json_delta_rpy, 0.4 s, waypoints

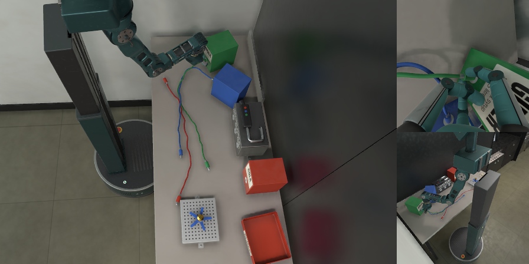R 469 207 911, 43 24 -87, 88 9 46, 24, tips 0 29 106, 13 8 149, -15 9 150. Base. Camera 134 -848 2377, 14 40 -91, 98 -20 7

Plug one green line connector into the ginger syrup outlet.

{"arm": {"position": {"x": -1.2, "y": -0.4, "z": 0.8}, "grip": 0.06, "thumb": {"thumb_x": 0.0, "thumb_y": -0.1, "thumb_z": 0.1}, "index": {"index_x": -9.0, "index_y": -5.2, "index_z": -6.5}, "middle": {"middle_x": 9.4, "middle_y": -5.4, "middle_z": -6.7}}, "base": {"forward": -0.1, "left": 0.0, "turn_left": 0.0}}
